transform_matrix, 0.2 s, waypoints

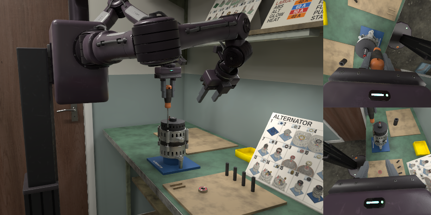R 431 -271 366, 0 71 -71, 100 0 0, 50. L 415 14 345, 0 0 -100, -98 -19 0, 33. Base. Camera -87 -1055 494, 40 90 -17, 91 -40 0
right matrix: -0.006 1.000 0.001 0.431 0.707 0.003 0.707 -0.271 0.707 0.005 -0.707 0.366; gripper: 0.050
left matrix: 0.189 -0.982 0.004 0.415 -0.982 -0.189 0.004 0.014 -0.004 -0.004 -1.000 0.345; gripper: 0.033
base: 0.000 0.000 0.000

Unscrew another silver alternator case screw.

right matrix: -0.005 1.000 0.000 0.432 0.708 0.004 0.706 -0.270 0.706 0.004 -0.708 0.366
left matrix: 0.642 -0.767 0.000 0.416 -0.767 -0.642 0.006 0.015 -0.005 -0.004 -1.000 0.342; gripper: 0.023
